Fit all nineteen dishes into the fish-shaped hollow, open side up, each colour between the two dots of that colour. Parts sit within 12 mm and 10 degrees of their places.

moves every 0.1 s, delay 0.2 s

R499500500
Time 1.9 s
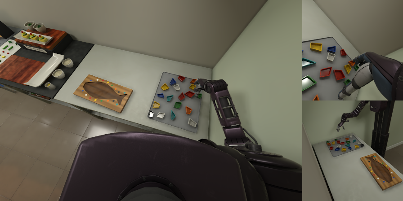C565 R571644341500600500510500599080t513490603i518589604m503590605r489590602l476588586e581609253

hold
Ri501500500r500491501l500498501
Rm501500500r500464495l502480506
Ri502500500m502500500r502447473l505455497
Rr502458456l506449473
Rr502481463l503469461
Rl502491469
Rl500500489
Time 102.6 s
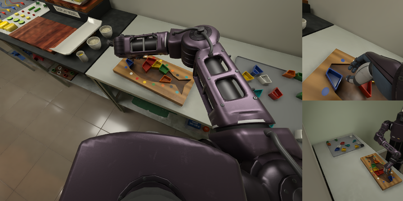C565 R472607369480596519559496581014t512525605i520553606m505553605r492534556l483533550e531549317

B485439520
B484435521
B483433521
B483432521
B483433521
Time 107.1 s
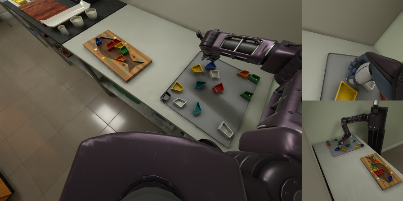C565 R579606368497596527596496526014t512525605i520553606m505553605r492534556l483533550e593547293

R555500484500516500500
R554500483500516499500
R553499482500516499500
R553498480500517499500
R552499479500518499500
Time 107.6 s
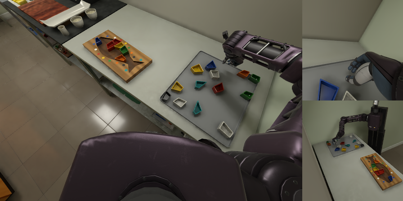C565 R607606361505596527600496499014t512525605i520553606m505553605r492534556l483533550e600548285

R551499478500518499500
R551500478500518499500
R548503478500517500500
R543506479500516500500
R535509481501514499500
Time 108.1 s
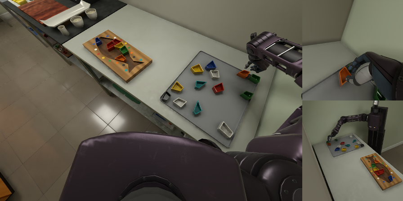C565 R635607350513596524595495468014t512525605i520553606m505553605r492534556l483533550e602550280

R527511485500512499500e493492510
R517511490500509499500
R509507495501506499500
R502507497500503500500e495498508
Re495493507
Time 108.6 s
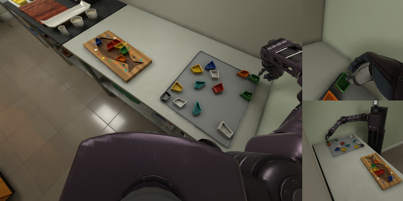C565 R650612343518596521586495449014t512525605i520553606m505553605r492534556l483533550e600550284

hold
hold
hold
hold
hold
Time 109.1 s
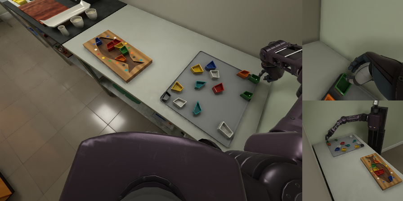C565 R650613342518596521585495448014t512525605i520553606m505553605r492534556l483533550e599548286

R498499499
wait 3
R499505499
R500511498
R499514499
R499513500t500506500i500494500m500495500
R498509499
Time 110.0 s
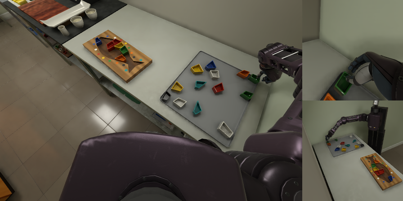C565 R651616342518596521585495448014t512525605i520553606m505553605r492534556l483533550e599550286

R499505499t500506500i500494500m500495500
Rt500506500i500494500m500499500
Rt500506500i500495500
R498500500500501500500t500503499i499497499m500497499
R498499500t501508496i498495497m499494497r500500498l500500499
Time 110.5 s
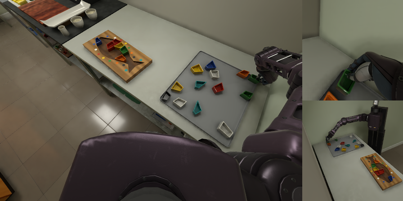C565 R651620342518596521585495448002t512533605i521545607m506550606r492534556l483533550e598552287

R499495500500500500500t501510495i498495497m499493497l500500498
R498488500t502512495i499497498m499492497r500500497
R498476499t502513495i500497498l501500498
R499468498t503516494i499496497m500495498r500500498l501500498
R499468499t503517494i499495498m500494498r500500498
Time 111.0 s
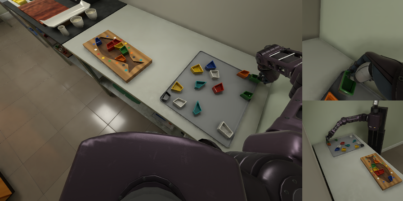C565 R650615342519596521585495447000t511533604i519542606m505546605r492534553l483533548e599550286

R499476499t503516494i499494497r500500498l500500498
R499486500
Ri498492496m499493496r500500498l500500498
hold
Ri497493497r500500498l500501498
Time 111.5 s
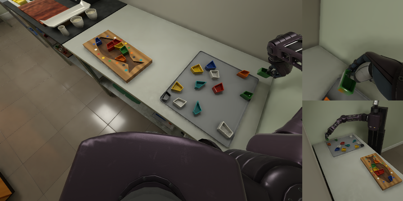C565 R650605342518596521585495447000t512534604i521544606m505547605r492534550l483533545e600545284

hold
B501503498
Rt503514495i499491497r499501499l500501499 B505511493
B511523486
B517535478
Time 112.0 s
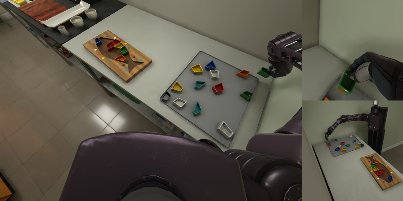C565 R650606342518596521585495447000t512534604i519545606m505546605r492534548l482534543e600545284

B522544472
Rt502515494i497493497r500501499l500501500 B526550468
B528554466
B528556465
B528555465
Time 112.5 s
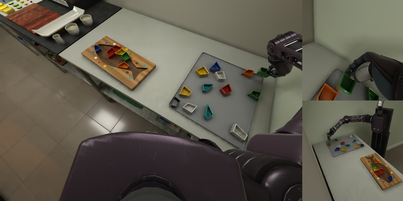C565 R650605342519596521585495447000t512534604i520544606m505546604r491535547l482535543e600545284

B526551467
B522544471
B518537477
B513526484
B507513491
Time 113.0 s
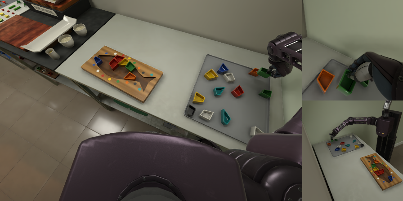C565 R651605342519596521585495447000t512534604i520544606m505546605r491536547l482535543e601545283

hold
hold
hold
hold
hold
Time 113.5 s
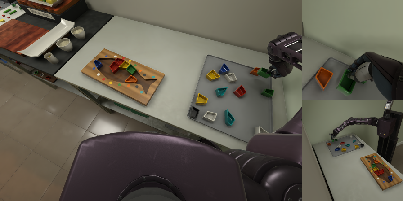C565 R650606342518596521585495447000t512534604i520544606m505546605r491536547l482535543e600545284

hold
hold
hold
R494497506500497500500
R489496515500493500500
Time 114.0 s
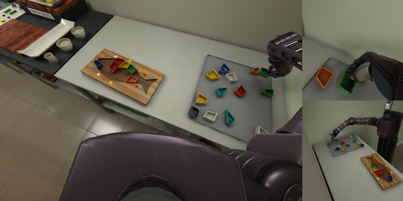C565 R650606342518596521585495447000t512534604i520544606m505546605r491536547l482535543e600545284

R482495524500489500500
R477496530500486500500
R471497536500482500500m500492496r500501500
R466498540500480500500
R463498541500479500500
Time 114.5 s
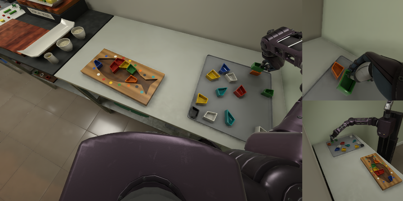C565 R641604355514596524594495466000t512534604i520544606m505546604r492536547l482535543e597545289

R462498540500479500500e483498519
R461499538500479500500e483499518
R459498536500479500500
R456499535500479500500
R456499532500480500500
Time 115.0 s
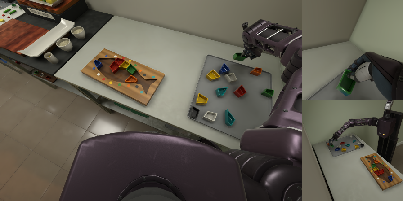C565 R622604375504596526600495502000t512534604i520544606m506546604r492536547l482535543e588544298

R455499530501480500500
R453499529501479500500
R451499526500479500500e482499513
R449499524500479500500
R448498522500479500500
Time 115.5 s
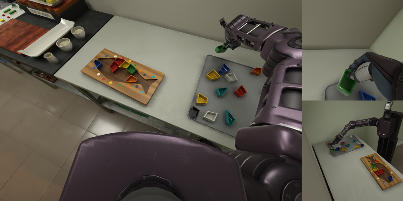C565 R599604391495596526593495537000t512534604i520544606m506546604r492536547l482535543e580546304

R447499520500479500500
R447499517500479500500
R446499514500479500500t503514494i499493497
R446498510500479500500
R445499508500479500500e485499508
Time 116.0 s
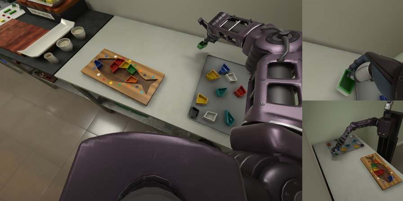C565 R572604401486597522573495568000t512534604i520544606m506546604r492536547l482535543e571547309

R444499505500479500500e484499508
R443499503500479500500i498494498m498492496e485500506
R444499499500480500500e487501505
R445499496500480500500e487501505
R444499493500479500500e488500505
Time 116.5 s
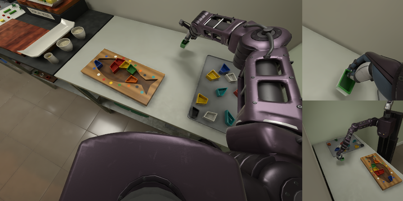C565 R544604403480597515544495590000t513534604i521544606m505545604r492536547l482535543e564547313

R444499491500479500500e488501504
R444499488500479500500e489500503
R446500485500479500500e489501504
R446499481500479500500e490501503
R448499479500479500500e490501503
